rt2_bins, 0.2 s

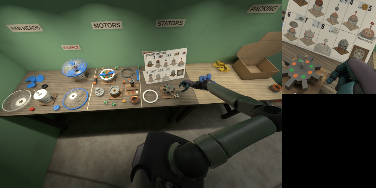R 620 12 107, -16 31 -94, 88 47 0, 21, tips 15 22 125, 15 72 126, 6 43 74, -10 40 66, -21 39 60. Base. Camera 7 175 874, 49 17 -85, 33 -94 0

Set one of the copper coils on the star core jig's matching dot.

0 119 126 119 153 142 135 200 128 128 128 128 128 128 128 128 128 128 128 128 128 128 128 128 128 128
